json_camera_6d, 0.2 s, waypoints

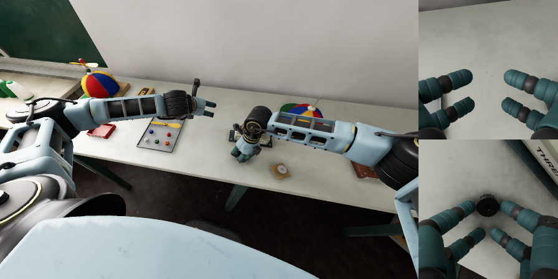R 145 71 600, 0 58 82, 85 -43 31, 29, tips 19 -22 131, 19 22 131, -19 9 127, -19 -11 127. L -28 -143 606, 30 -19 93, 92 31 -23, 30, tips 19 23 109, 19 -23 109, -19 -23 109, -19 23 109. Base. Head 17 54. Camera 545, 0 -58 -81
{"right": {"position": [0.145, 0.071, 0.600], "rotation": [-0.525, -0.695, 0.490, 0.851, -0.427, 0.306], "gripper": 0.029, "thumb": [0.019, -0.022, 0.131], "index": [0.019, 0.022, 0.131], "middle": [-0.019, 0.009, 0.127], "ring": [-0.019, -0.011, 0.127]}, "left": {"position": [-0.028, -0.143, 0.606], "rotation": [0.250, -0.930, -0.271, 0.921, 0.314, -0.229], "gripper": 0.030, "thumb": [0.019, 0.023, 0.109], "index": [0.019, -0.023, 0.109], "middle": [-0.019, -0.023, 0.109], "ring": [-0.019, 0.023, 0.109]}, "base": [0.000, 0.000, 0.000], "head": [0.301, 0.948]}

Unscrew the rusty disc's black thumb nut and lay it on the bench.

{"right": {"position": [0.145, 0.062, 0.588], "rotation": [-0.522, -0.699, 0.489, 0.853, -0.425, 0.303], "gripper": 0.036, "thumb": [0.019, -0.025, 0.131], "index": [0.019, 0.025, 0.131], "middle": [-0.019, 0.022, 0.130], "ring": [-0.019, -0.022, 0.130]}, "left": {"position": [-0.028, -0.143, 0.606], "rotation": [0.250, -0.929, -0.271, 0.921, 0.315, -0.228], "gripper": 0.030, "thumb": [0.019, 0.023, 0.109], "index": [0.019, -0.024, 0.109], "middle": [-0.019, -0.024, 0.109], "ring": [-0.019, 0.024, 0.109]}, "base": [0.000, 0.000, 0.000], "head": [0.299, 0.945]}
